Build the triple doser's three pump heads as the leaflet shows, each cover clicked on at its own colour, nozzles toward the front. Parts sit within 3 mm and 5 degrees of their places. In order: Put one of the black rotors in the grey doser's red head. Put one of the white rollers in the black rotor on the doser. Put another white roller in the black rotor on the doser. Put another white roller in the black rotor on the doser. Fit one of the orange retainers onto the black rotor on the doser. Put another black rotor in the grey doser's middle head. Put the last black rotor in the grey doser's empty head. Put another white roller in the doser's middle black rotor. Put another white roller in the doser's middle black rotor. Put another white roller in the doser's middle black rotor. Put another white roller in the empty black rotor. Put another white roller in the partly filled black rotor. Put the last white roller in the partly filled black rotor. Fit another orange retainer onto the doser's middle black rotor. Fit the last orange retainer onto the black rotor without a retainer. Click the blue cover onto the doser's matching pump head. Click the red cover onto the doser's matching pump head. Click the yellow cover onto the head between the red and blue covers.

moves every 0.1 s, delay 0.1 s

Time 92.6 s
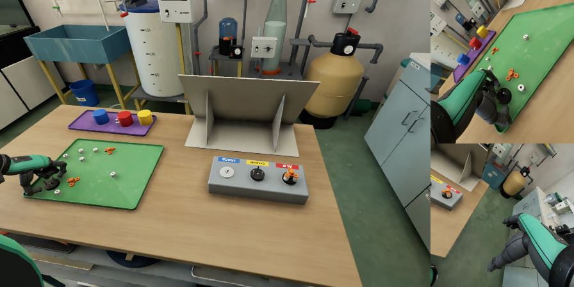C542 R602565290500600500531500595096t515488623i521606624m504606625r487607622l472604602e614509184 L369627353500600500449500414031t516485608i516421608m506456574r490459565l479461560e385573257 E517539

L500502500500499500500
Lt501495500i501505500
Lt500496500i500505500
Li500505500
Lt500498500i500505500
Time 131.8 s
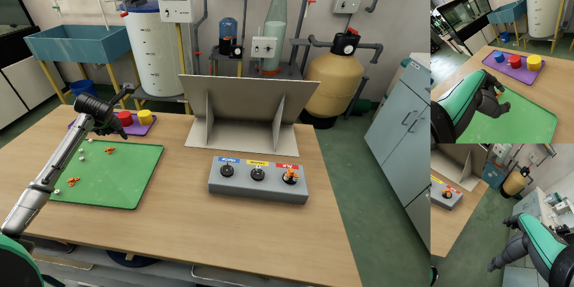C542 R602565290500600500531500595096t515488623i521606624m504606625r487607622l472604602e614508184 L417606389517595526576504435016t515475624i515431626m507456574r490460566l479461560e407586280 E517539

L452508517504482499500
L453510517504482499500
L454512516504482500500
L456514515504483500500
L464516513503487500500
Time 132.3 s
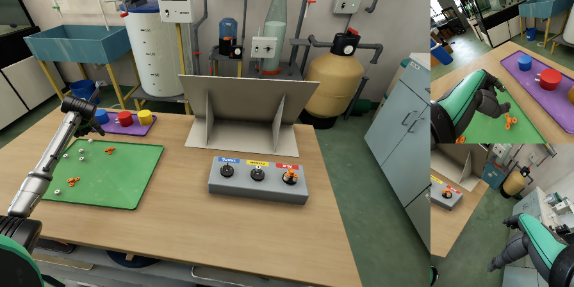C541 R602565290500600500531500595096t515488623i521606624m504606625r487607622l472604602e614509184 L391611399509593537593504465016t515475624i515431626m507456574r490460566l479461560e409582287 E517539

L474517510502491500500
L486515506
L496511502501499501500
L501506500
hold
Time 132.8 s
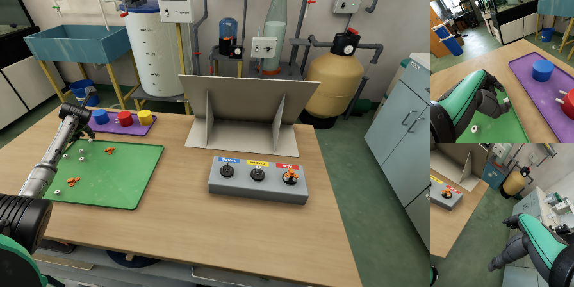C542 R602565290500600500531500595096t515488623i521606624m504606625r487607622l472604602e614509184 L378619403505591540598504479016t515475624i515431626m507456574r490460566l479461560e412579293 E517539

hold
hold
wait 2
L500500501
hold
hold
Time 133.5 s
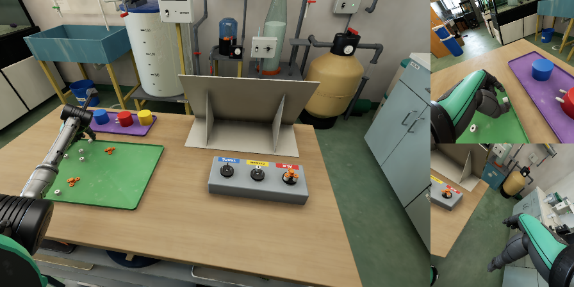C541 R602565290500600500531500595096t515488623i521606624m504606625r487607622l472604602e614509184 L378620404504591541598505479016t515475624i515431626m507456574r490460566l479461560e413579293 E517539

hold
L501505499
L501510499
L501511499
L500509500
L500506500
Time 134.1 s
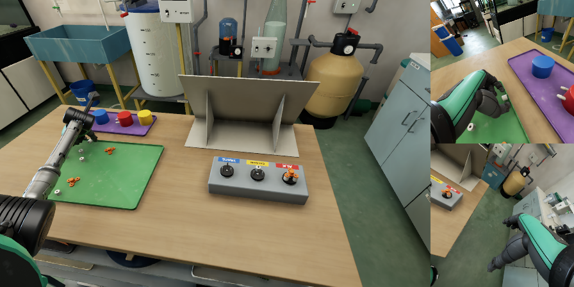C542 R602565290500600500531500595096t515488623i521606624m504606625r487607622l472604602e614509184 L379623403504591541598505479016t515475624i515431626m507456574r490460566l479461560e413580293 E517539

hold
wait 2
Lt499497501i500506500
L500500500
Lt500496500i500506500
Lt500494500i501506500
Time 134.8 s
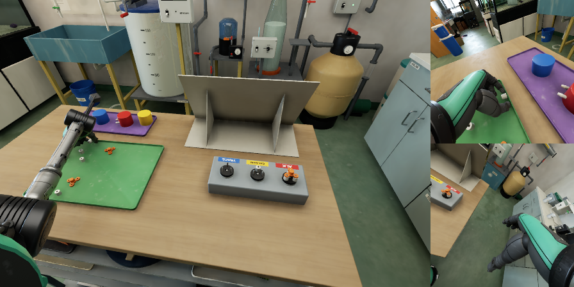C541 R602565290500600500531500595096t515488623i521606624m504606625r487607622l472604602e613509184 L379625403504591541598505479012t515473625i515435626m507456574r490460566l479461560e414580293 E517539

Lt500494500i501506500
L499500500i501506500
Lt499494500i500507500
Lt499498500
Lt500494498i501505498r500500499l500500499
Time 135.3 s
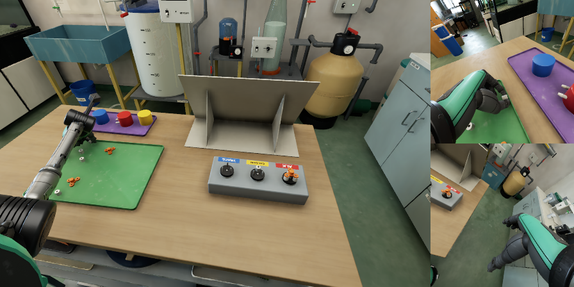C541 R602565290500600500531500595096t515488623i521606624m504606625r487607622l472604602e614509184 L379625403504591541598505479003t516467625i516442626m507456574r490460566l479461560e413580293 E517539

Lt500493497i501507496m500500497r500500497l500500497
L500499500t500492497i501506497
L500496500m500500497r500500497
L500492500m500500497r500500497l501499498
L500490500
